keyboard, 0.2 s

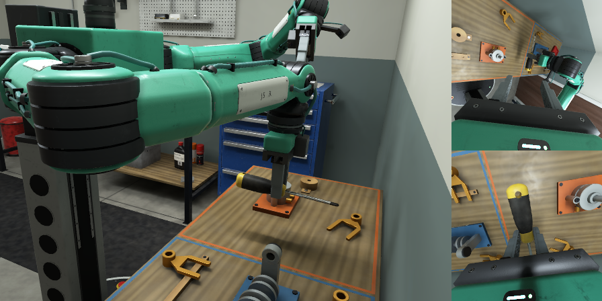R 115 281 612, 0 100 1, 39 -1 92, 26. L 186 68 846, -20 71 -67, -21 -70 -68, 58. Base. Camera 398, 1 32 95, 100 -4 0

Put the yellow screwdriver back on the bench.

R> a2 f39 s4 q1 x26
